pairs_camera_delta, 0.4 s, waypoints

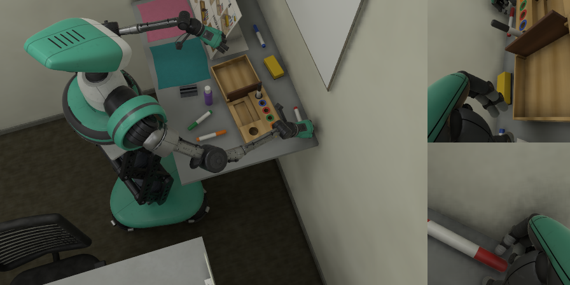R 386 -54 1911, 11 20 97, 96 -27 -5, 20, tips 15 23 124, 15 71 125, 6 44 74, -10 40 66, -22 39 60. L 27 -422 1943, 39 9 92, -79 -48 38, 27, tips 15 -26 124, 24 -68 126, 6 -67 125, -10 -40 66, -21 -39 60. Base. Camera 1761, -4 -40 -92

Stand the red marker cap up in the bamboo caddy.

R: position x=+3 y=-1 z=+0 grip=-7 thumb thumb_x=+0 thumb_y=+5 thumb_z=+0 index index_x=+0 index_y=-4 index_z=+0 middle middle_x=+0 middle_y=+0 middle_z=-1 ring ring_x=+0 ring_y=+0 ring_z=+0 little little_x=+0 little_y=+0 little_z=-1 | L: position x=+0 y=+0 z=+0 grip=-1 thumb thumb_x=+0 thumb_y=+0 thumb_z=+0 index index_x=+0 index_y=+0 index_z=+0 middle middle_x=+0 middle_y=+0 middle_z=+0 ring ring_x=+0 ring_y=+0 ring_z=+0 little little_x=+0 little_y=+1 little_z=-1 | base forward=+0 left=+0 turn_left=+0.0
